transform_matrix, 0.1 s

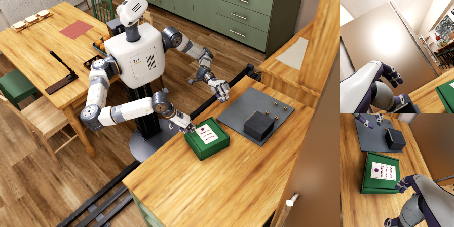R 564 -68 203, -10 -14 -98, 57 80 -18, 70, tips 15 4 124, 24 90 125, 6 89 125, -10 41 66, -22 39 59. L 523 232 175, 81 -12 -58, -58 -4 -81, 22, tips 15 -28 124, 24 -65 125, 6 -65 125, -10 -40 66, -22 -39 60. Base. Camera 1327 -473 1288, -60 29 -74, 54 83 -12
right matrix: -0.817 0.567 -0.103 0.564 0.576 0.805 -0.142 -0.068 0.003 -0.175 -0.985 0.203; gripper: 0.070; thumb: 0.015 0.004 0.124; index: 0.024 0.090 0.125; middle: 0.006 0.089 0.125; ring: -0.010 0.041 0.066; little: -0.022 0.039 0.059
left matrix: -0.072 -0.583 0.809 0.523 -0.992 -0.039 -0.116 0.232 0.099 -0.812 -0.576 0.175; gripper: 0.022; thumb: 0.015 -0.028 0.124; index: 0.024 -0.065 0.125; middle: 0.006 -0.065 0.125; ring: -0.010 -0.040 0.066; little: -0.022 -0.039 0.060
base: 0.000 0.000 0.000

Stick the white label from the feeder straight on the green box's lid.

done
